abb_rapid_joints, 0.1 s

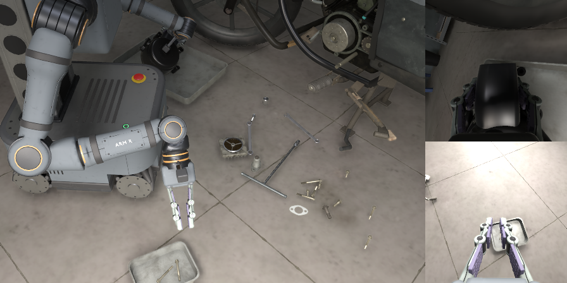R joints -23 36 125 -7 -97 -90, 350 -439 250, 17 -62 -77, -97 -26 0, 15. L joints -25 36 89 -9 -93 74, 196 574 121, -35 70 -62, 77 -16 -62, 69. Torso joints 130. Camera 440 -1080 1190, -3 70 -72, 100 5 1
T_ROB_R: MoveAbsJ [-23.3,36.2,124.7,-6.9,-97.2,-90.1], vmax, fine, tool0;
T_ROB_R: g_MoveTo 15.0;
T_ROB_L: MoveAbsJ [-25.0,36.4,89.5,-8.5,-92.8,74.0], vmax, fine, tool0;
T_ROB_L: g_MoveTo 68.7;
Set_torso [129.7];

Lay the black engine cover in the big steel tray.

T_ROB_R: MoveAbsJ [-23.3,36.2,124.7,-6.9,-97.2,-90.0], vmax, fine, tool0;
T_ROB_L: MoveAbsJ [-30.9,43.3,91.4,2.7,-85.8,79.8], vmax, fine, tool0;
T_ROB_L: g_MoveTo 59.2;
